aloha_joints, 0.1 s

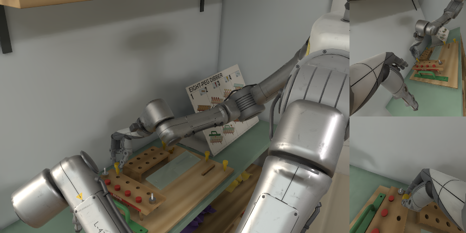R joints 40 20 -61 93 8 -71 93, 660 21 120, 7 32 -95, 97 -22 0, 6, tips 16 34 134, 17 64 135, 7 48 68, -11 47 60. L joints 4 45 3 118 85 -69 -31, 533 312 219, 12 -34 -93, -55 76 -34, 104, tips 9 10 133, 25 -112 135, 7 -113 135, -11 -113 131. Torso joints 902. Camera 44 778 759, 42 -79 -44, -88 -48 2
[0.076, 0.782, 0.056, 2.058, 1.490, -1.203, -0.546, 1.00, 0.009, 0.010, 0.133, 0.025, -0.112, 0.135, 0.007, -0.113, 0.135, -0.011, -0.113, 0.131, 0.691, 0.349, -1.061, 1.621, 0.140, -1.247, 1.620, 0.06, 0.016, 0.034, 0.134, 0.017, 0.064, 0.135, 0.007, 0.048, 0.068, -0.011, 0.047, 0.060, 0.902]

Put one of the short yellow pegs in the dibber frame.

[0.076, 0.782, 0.056, 2.059, 1.490, -1.203, -0.545, 1.00, 0.009, 0.010, 0.133, 0.025, -0.112, 0.135, 0.007, -0.113, 0.135, -0.011, -0.113, 0.131, 0.690, 0.349, -1.061, 1.621, 0.139, -1.247, 1.620, 0.00, 0.017, 0.046, 0.131, 0.019, 0.053, 0.132, 0.007, 0.048, 0.068, -0.011, 0.046, 0.061, 0.902]
